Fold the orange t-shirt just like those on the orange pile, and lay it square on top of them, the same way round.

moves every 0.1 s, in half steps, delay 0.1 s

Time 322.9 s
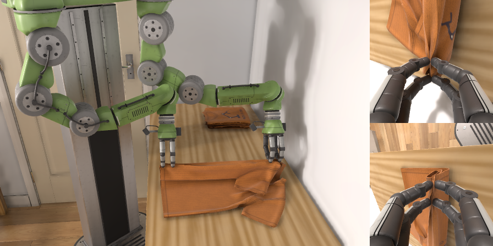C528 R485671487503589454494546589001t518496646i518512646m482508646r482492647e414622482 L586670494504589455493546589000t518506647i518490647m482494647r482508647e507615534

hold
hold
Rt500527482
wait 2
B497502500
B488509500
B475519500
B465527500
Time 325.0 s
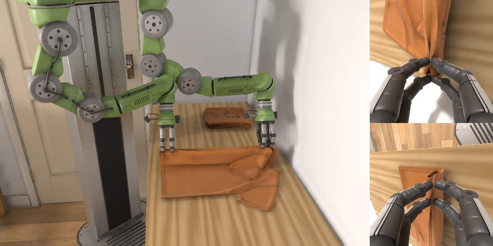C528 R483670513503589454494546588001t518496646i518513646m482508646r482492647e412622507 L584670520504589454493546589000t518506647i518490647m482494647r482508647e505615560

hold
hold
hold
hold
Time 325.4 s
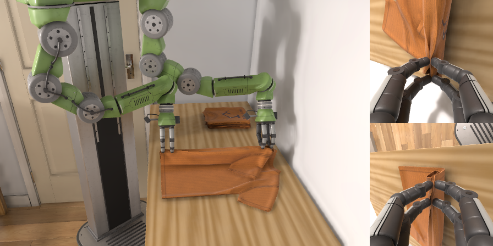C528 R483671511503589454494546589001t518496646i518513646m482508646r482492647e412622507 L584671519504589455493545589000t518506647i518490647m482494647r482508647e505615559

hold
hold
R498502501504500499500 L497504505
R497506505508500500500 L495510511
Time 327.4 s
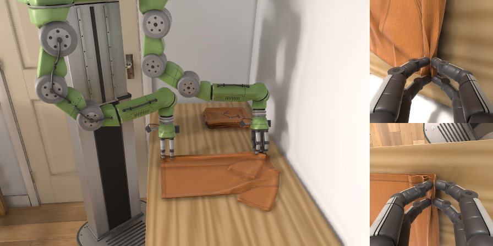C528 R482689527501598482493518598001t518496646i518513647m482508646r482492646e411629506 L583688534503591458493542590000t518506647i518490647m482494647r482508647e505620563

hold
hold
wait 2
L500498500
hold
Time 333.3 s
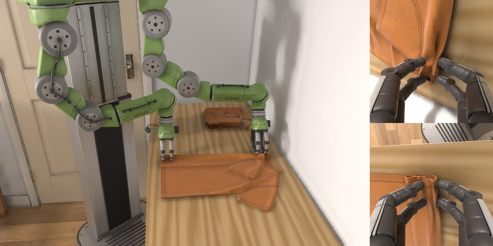C528 R482689528502599483493517598030t518476646i518522646m482522646r482478646e411630506 L583688535504591458493542590030t518523646i518478646m482478647r482522646e504621563

R498494501t500501500m500501500 L498492501i500499500r500502500
R497488503502500500500t500504499i500494499m500495499r500505499 L497486503t500498500
R497484503504500499500t500510497i500485495m500486496r500514496 L497482505
R499478504506500499500t500501500i500499500m500500501r500501500 L497476505502500500500
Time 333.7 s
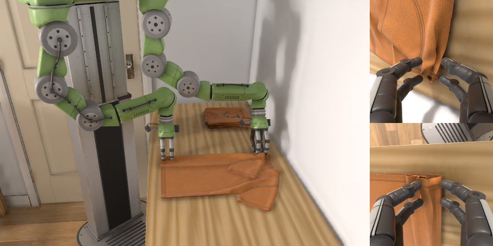C528 R482687528502599485492515598024t518479646i518519645m482520645r482480645e410629506 L583686536504591458493542590031t518523646i518477646m482477646r482524646e504620564

R498472501508500500500t500498501i500504501 L497470503504500501500
R498468500508500502500m500507502r500493502 L494462499506500501500
R498466493508500502500 L491456496506502499500
R499462487508500500500m500501500 L490448489508502500500
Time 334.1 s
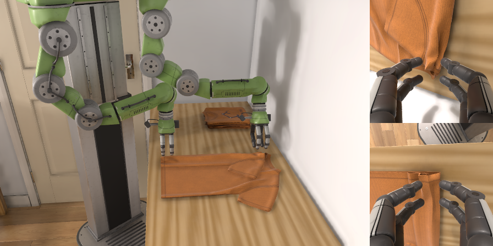C528 R482681528501600490492510599029t518477646i518522646m482523647r482478646e410628505 L582679536503592462494539592030t518523646i518477646m482477646r482524646e503618563

R498458481508500500500 L489444485510500500500
R500458475506500501500 L488444474512500501500
R499462469506500501500 L488446464512500503500
R501466461 L489448452510500502500
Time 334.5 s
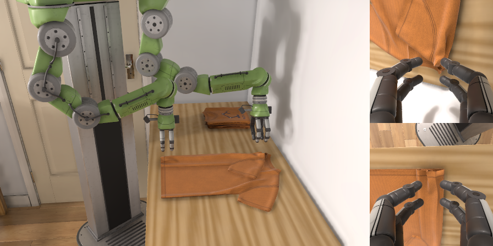C528 R482673524501600495492505600030t518477647i518523646m482523647r482477646e409626504 L580669532503595468494532595030t518523646i518477646m482477646r482524646e502615561

R501468453502500500500 L487454443510500502500
R502470449502500500500 L485458437510500500500
R503472447 L484460432510500500500
R501476445502500500500 L485464428508500500500
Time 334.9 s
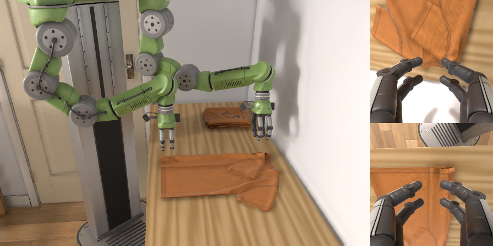C528 R483667514501600498492502600030t518477647i518523646m482523647r482477646e409623502 L578660520502597476493524597030t518523646i518477646m482477646r482524646e503610557

R502478443502500500500 L485466426508502502500
R502480441502500500500 L488470425510500502500
R502482441502500500500 L488472425510500500500
R502482441 L488474423510500500500
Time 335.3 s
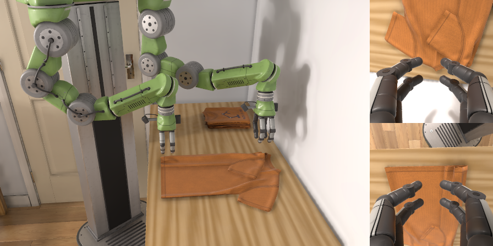C528 R484662502500600500492500600030t518477647i518523646m482523647r482477646e409621501 L576653504501599483493517598030t518523646i518477646m482477646r482524646e506605549

R502482443 L488476425510500500500
R502484443 L490478425508500500500
R501486445 L490480430508500500500
R503488447 L490482432508500500500
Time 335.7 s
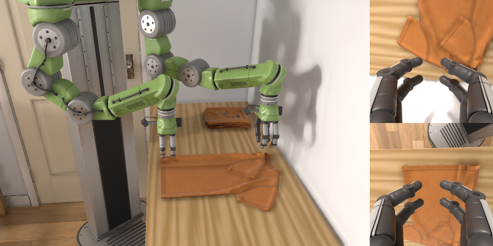C528 R485659489500600501492499600030t518477647i518523646m482523647r482477646e411618499 L574649488501600491493509599030t518523646i518477646m482477646r482524646e510599539

R502490449 L491484434508500500500
R503490453 L491488436506500499500
R502492457 L493490443506500499500
R501494461 L494494449506500499500
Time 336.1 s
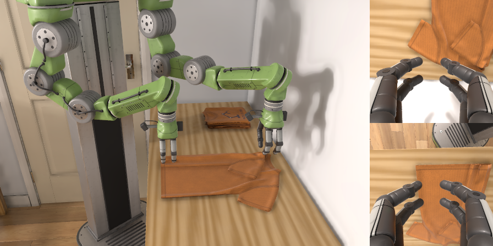C528 R486657478500600501492499600030t518477647i518523646m482523647r482477646e413616497 L572647474500600497493503600030t518523646i518477646m482477646r482524646e514593528

R500494465 L494494455
R499496479 L495496472502500500500
hold
hold
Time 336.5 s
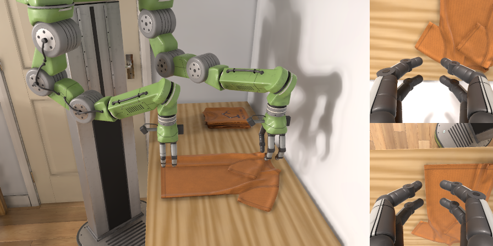C528 R486656472500600501492499600030t518477647i518523646m482523647r482477646e415615495 L572646466500600501493499600030t518523646i518477646m482477646r482524646e517588521

hold
hold
hold
R500500500 L498500501
L498500501
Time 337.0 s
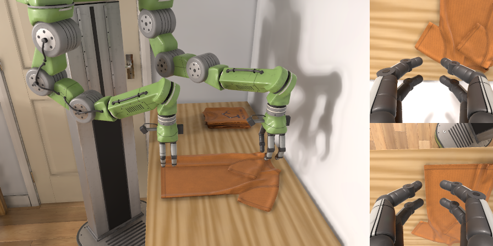C528 R486656472500600500492500600030t518477647i518523646m482523647r482477646e415615495 L572646467500600500493500600030t518523646i518477646m482477646r482524646e517589521

R500498502
hold
hold
hold
R498504500 L498504501e502510499
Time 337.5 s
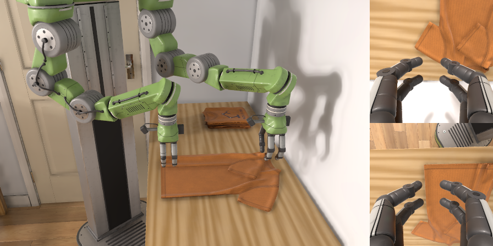C528 R486656473500600500492500600030t518477647i518523646m482523647r482477646e415615495 L572646467500600500493500600030t518523646i518477646m482477646r482524646e517589521

R498516500e500510500 L498516501e502524499
R498532501e500524500 L498530501e502534499
R498544501e500540500 L500542500e500540498
R498554501e500552500 L498554501e500550498
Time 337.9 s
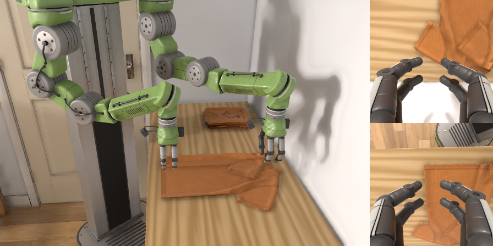C528 R486660472500600500492500600030t518477647i518523646m482523647r482477646e415617495 L572650467500600500493500600030t518523646i518477646m482477646r482524646e517593521

R498550500e502550499 L498550501e500548500
R498544500e502546499 L498544501e500544500
R498542501e502544499 L498540501e500544498
R498536501e502540499 L498536501e500542498
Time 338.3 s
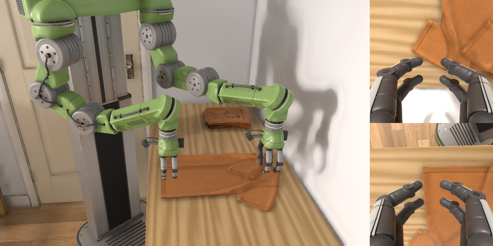C528 R486672472500600500492500600030t518477647i518523646m482523647r482477646e415630495 L572662467500600500493500600030t518523646i518477646m482477646r482524646e517605521

R498524501e502530499 L498524501e502532499
hold
hold
hold
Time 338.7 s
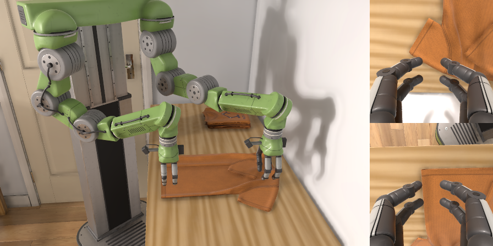C528 R486676473500600500492500600030t518477647i518523646m482523647r482477646e415634495 L572666467500600500493500600030t518523646i518477646m482477646r482524646e517610521

hold
hold
R500508500t500501500i500499500m500498500r500501500 L497512495r500501500
R498516500t500505498i500494498m500493498r500506498 L498528491t500496499i500506499m500506499r500495499
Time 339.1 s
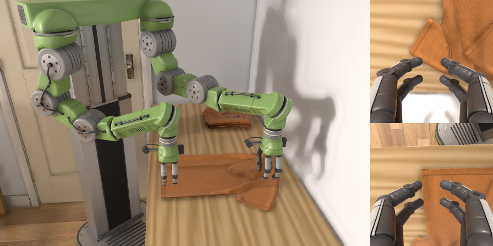C528 R486677473500600500492500600030t518477647i518523646m482523647r482477646e415634495 L572667467500600500493500600030t518523646i518477646m482477646r482524646e517610521

R498522501t500501500i500499500m500499500r500501500 L497540489t500499500i500502500m500501500r500499500
R498524501t500503499i500496499m500495499r500504499 L497542487t500497499i500505499m500505499r500495499
R500524502t500499501i500502501m500502501r500498501 L497544487t500492498i500511497m500511497r500489497
R498524501t500499501 L497546487t500501501i500498501m500499501r500500501
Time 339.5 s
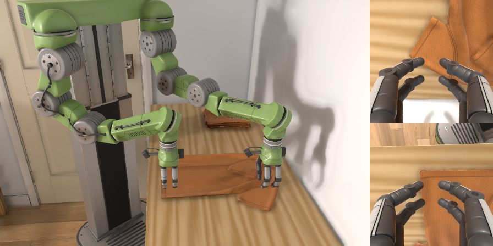C528 R486681473500600500492500600024t518480646i518519646m482519646r482480646e415636495 L572675464500600501493499600024t518520646i518481646m482480646r482521646e518612519

R498526501500502500500 L497546487499502498500i500496501
R498526501 L497544487
R498522501m500501500 L497540489
R498518501 L496532491
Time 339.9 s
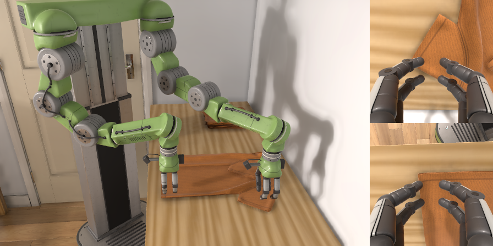C528 R486687473500600501493499600027t518478647i518521646m482521647r482479646e414640495 L572686461500600500493500600027t518522647i518479646m482479647r482521647e518615516

R498510501 L497518495
hold
hold
hold
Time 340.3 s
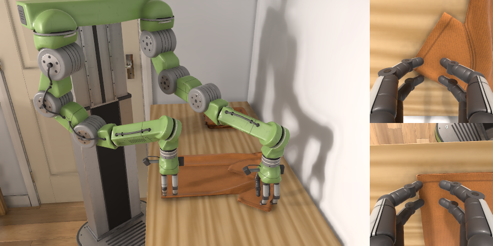C528 R486689473500600500493500600027t518478647i518521646m482521647r482479646e414640495 L572689460501600500493500600027t518522647i518479646m482479647r482521647e518616516

hold
R500500500 L498500500
R500506500 L498504500
R498512501 L498508501
R498514501 L498512501
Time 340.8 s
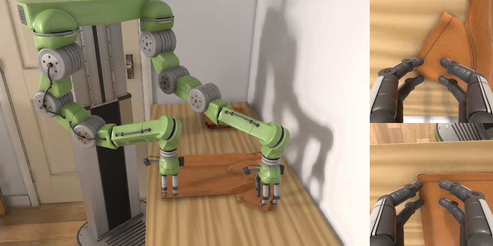C528 R487689473500600500493499600027t518478647i518521646m482521647r482479646e414641495 L572689460501600500493500600027t518522647i518479646m482479647r482521647e519616516

R498514501 L498512501
R498514500 L498510501
R498512500 L498510501
L498508501
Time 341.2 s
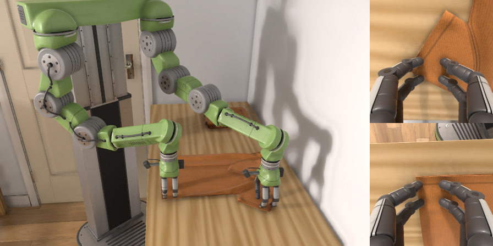C528 R487692473500600500493500600027t518479647i518521646m482521646r482479646e414642495 L571692460500600500493500600027t518522647i518479646m482479647r482521647e519617516

R498508501
R498506500
Ri500501501r500499501 Lr500501500
R498504501 Lm500499500
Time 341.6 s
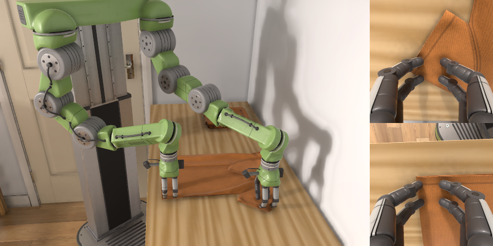C528 R487692473500600500493500600027t518479647i518521646m482521646r482479646e414642495 L572692460501600500493500600027t518522647i518479646m482479647r482521646e519617515

Li500499501
Rm500501501
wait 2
Rt500505500i500496500m500495500r500505500 Lt500494500i500504500m500505500r500496500
Ri500495500 Li500505500
R498506500t500505500m500495500r500505500 Lr500495500
Rt500505500i500495500m500495500r500505500 L498504501t500494500i500504500m500505500r500495500
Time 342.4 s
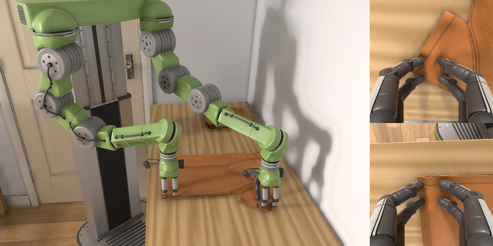C528 R487692473500600500493500600021t518482647i518519646m482519647r482481647e414642495 L572692460501600500493500600021t518518647i518481646m482482647r482519646e519617515

Rt500505500i500496500m500495500r500505500 Lt500495500i500504500m500505500r500496500
Rt500505500i500496500m500495500r500505500 L498506501t500494500i500504500m500505500r500495500
Rt500505500i500496500m500495500r500505500 Lt500494500i500504500m500505500r500495500
Rt500505500i500496500m500495500r500505500 Lt500495500i500504500m500505500
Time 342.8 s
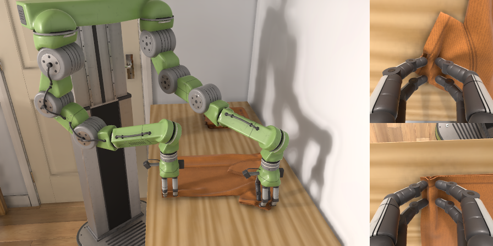C528 R487692473500600500493500600011t518488647i518514646m482514646r482487646e414642495 L572692460501600500493500600011t518512647i518486646m482487647r482515646e519617515

Rt500505500i500496500m500495500r500505500 Lt500494500i500504500m500505500r500495500
Rt500505500i500496500m500495500r500505500 Lt500494500i500504500m500505500r500495500
Rt500505500i500495500m500495500r500505500 Lt500495500i500504500m500506500r500495500
Rt500506500i500495500m500494500r500506500 Lt500494500i500504500m500506500r500495500
